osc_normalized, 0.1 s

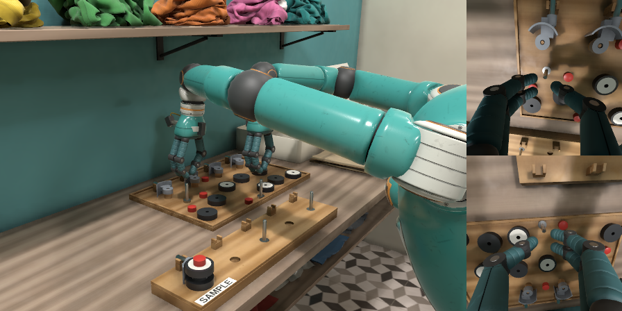R 518 -82 97, -4 10 -99, 17 98 9, 18, tips 0 -18 146, 12 17 147, -12 17 146. L 664 42 97, 6 8 -99, -16 -98 -9, 19, tips 0 18 145, 12 -18 147, -12 -17 146. Base. Camera 61 909 468, 45 -84 -30, -88 -48 1

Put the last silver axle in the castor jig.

[0.000, 0.000, 0.000, 0.000, 0.000, 0.000, 0.71, 0.000, 0.000, 0.000, 0.000, 0.000, 0.000, 0.000, 0.000, 0.000, 0.000, 0.000, 0.000, 0.000, 0.000, 0.000, 0.71, 0.000, 0.000, 0.000, 0.000, 0.000, 0.000, 0.000, 0.000, 0.000, 0.000, 0.000, 0.000]
